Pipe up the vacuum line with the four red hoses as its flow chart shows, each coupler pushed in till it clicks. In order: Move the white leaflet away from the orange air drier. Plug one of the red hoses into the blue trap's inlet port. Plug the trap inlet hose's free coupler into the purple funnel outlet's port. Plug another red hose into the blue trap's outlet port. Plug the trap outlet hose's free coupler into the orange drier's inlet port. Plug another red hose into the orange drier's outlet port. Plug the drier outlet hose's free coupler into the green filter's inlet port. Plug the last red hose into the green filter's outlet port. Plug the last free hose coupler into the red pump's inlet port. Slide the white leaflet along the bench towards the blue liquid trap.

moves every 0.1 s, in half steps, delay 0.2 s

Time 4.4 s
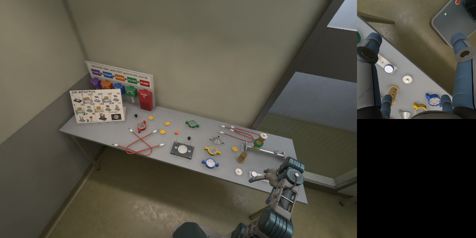C548 R651736334500600500404500529160t500407658i593500658m500593658r407500658e610681276

hold
R500494500
R500480500e500482500
R500464500e500464500
R500454500e500456500
R500452500e499458502
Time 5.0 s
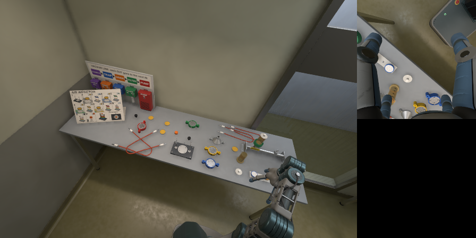C548 R651733334500600500404500529160t500407658i593500658m500593658r407500658e610680276

R500456500e500458500
R500466500e501458498
R500482500e500470497
hold
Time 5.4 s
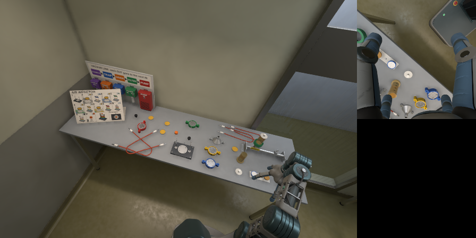C548 R651723334500600500404500529160t500407658i593500658m500593658r407500658e610671276

hold
hold
hold
R520498482502520501500t500503500i497500500m500497500r503500500
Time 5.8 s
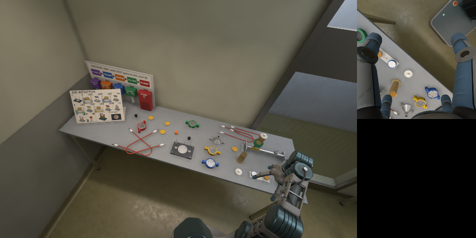C548 R651722334500600500404500529160t500407658i593500658m500593658r407500658e610667276

R543494464502542501500t500512500i488500500m500488500r512500500
R558492448504558501500e521504491
R567492442506566502500t500511500i489500500m500489500r511500500
R571496437504570501500t500511499i490500499m500490499r510500499
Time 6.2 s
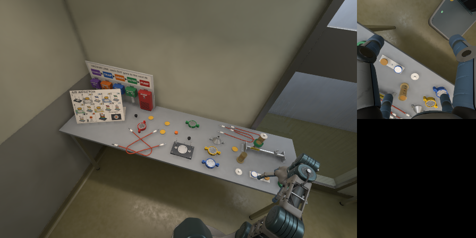C548 R657720329500600501412499548153t500414658i587500658m500587658r413500658e611667275

R571498437504570498500t500511500i489500500m500489500r511500500
R570496439504570498500t500511500i489500500m500489500r511500500
R570494439504570498500t500512500i489500500m500489500r511500500
R570494439504570498500t500512500i489500500m500489500r511500500
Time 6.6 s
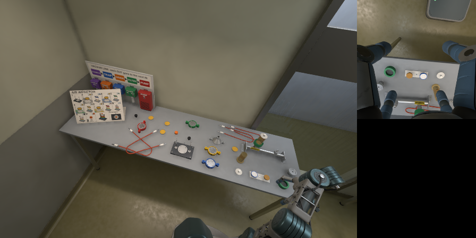C548 R671719318501600505443496582130t500426657i575500658m500575658r425500658e617668273

R570494439503570495500t500511500i489500500m500489500r511500500
R570492439503568495500t500512500i489500500m500489500r511500500
R569492441501568496500t500512500i489500500m500489500r511500500
R570494442501568496500t500512500i488500500m500488500r512500500
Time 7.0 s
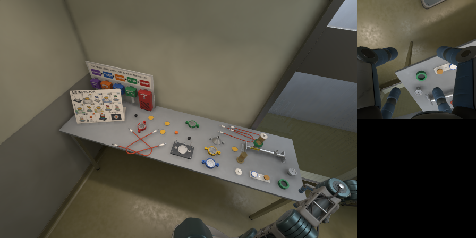C548 R688717303506600507499493600100t500442658i561500658m500561658r439500658e622669273

R567492447502568494500t500512500i488500500m500488500r512500500
R559492451502558494500t500512500i488500500m500488500r512500500
R545494461501546496500t500513500i487500500m500487500r513500500
R523498477500526497500t500506500i487500500m500487500r513500500
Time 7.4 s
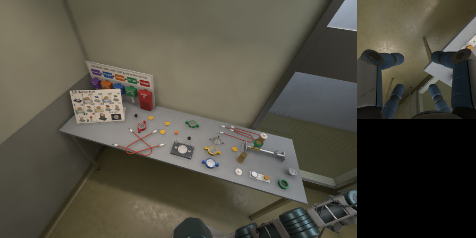C548 R703715291511599504547491588072t500457658i548500658m500548658r452500658e628670276

Rt500506500i489500500m500489500r511500500
Rt500511496i485500495m500485495r515500495
R500498500t500503500i496500500m500496500r504500500
hold
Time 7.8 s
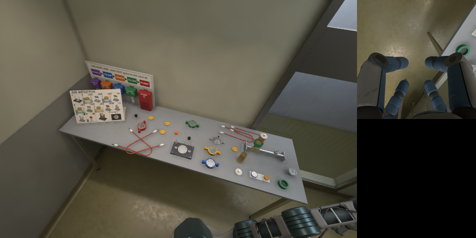C548 R708715287513599502560490579048t500467658i534500658m500534658r466500658e631672278

Rt500496502i503500502m500503502r497500502
hold
B501500505
B503500513
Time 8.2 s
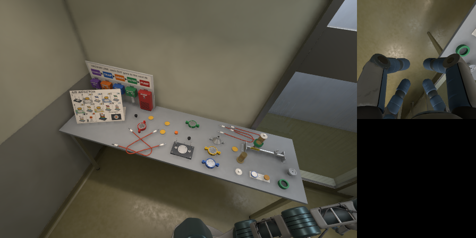C548 R708715287513599502560490580043t500469658i531500658m500531658r469500658e631672278

B504500523
R499500504 B506500532
B508500541
R498500503 B509500548
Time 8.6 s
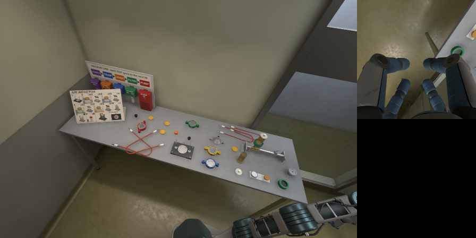C548 R707715293513599503557490582043t500469658i531500658m500531658r469500658e630672281

B510501555
B512501561
B513501566
B514501571
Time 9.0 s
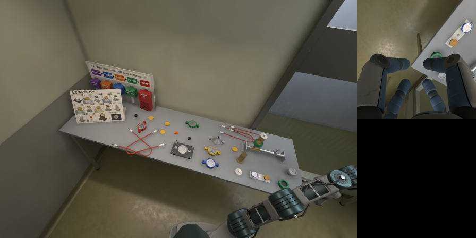C548 R697715322513599505542490590043t500469658i531500658m500531658r469500658e625672295

R500500500 B515501575
R499500502 B515501577
B515501579
B516501580
